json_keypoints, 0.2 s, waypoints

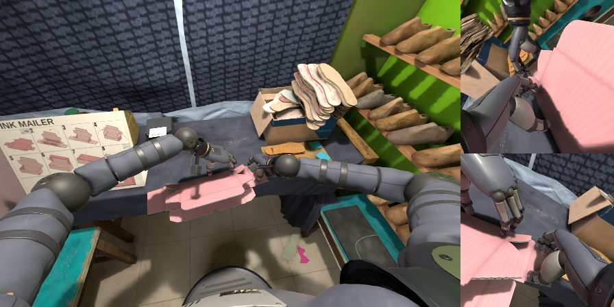R 504 -178 769, 3 22 -97, 100 2 3, 55, tips 11 12 124, 21 82 125, 5 83 125, -13 83 121, -27 85 109. L 522 -43 793, 5 2 -100, -3 100 2, 69, tips 16 -5 125, 24 -88 126, 4 -89 125, -12 -90 122, -28 -92 108. Base. Head -10 50. Camera 122 -11 1376, 64 -11 -76, -17 -98 0
{"right": {"points": [500.6, -204.7, 886.3, 466.5, -178.8, 768.0, 541.8, -177.4, 770.6], "thumb": [11.3, 12.4, 124.3], "index": [21.1, 82.5, 125.3], "middle": [4.8, 83.0, 125.4], "ring": [-12.9, 83.0, 121.4], "little": [-27.5, 84.7, 109.5]}, "left": {"points": [516.7, -45.9, 913.3, 520.7, 1.7, 794.5, 523.7, -87.5, 792.5], "thumb": [16.1, -4.6, 124.7], "index": [23.9, -88.3, 125.8], "middle": [4.1, -89.5, 125.1], "ring": [-12.4, -89.9, 121.6], "little": [-27.6, -91.6, 108.2]}, "base": [0.0, 0.0, 0.000], "head": [-0.176, 0.872]}

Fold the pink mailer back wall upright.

{"right": {"points": [497.0, -208.5, 869.8, 460.8, -183.5, 751.1, 541.8, -182.1, 754.3], "thumb": [8.3, 6.5, 124.5], "index": [21.1, 82.9, 125.3], "middle": [2.8, 84.0, 125.4], "ring": [-12.4, 82.9, 121.7]}, "left": {"points": [513.4, -49.4, 899.9, 516.1, 2.5, 783.2, 517.2, -85.0, 777.3], "thumb": [14.8, -4.6, 124.8], "index": [30.3, -84.3, 126.5], "middle": [4.1, -88.9, 125.2], "ring": [-12.4, -89.6, 121.6], "little": [-27.5, -91.0, 108.4]}, "head": [-0.181, 0.870]}
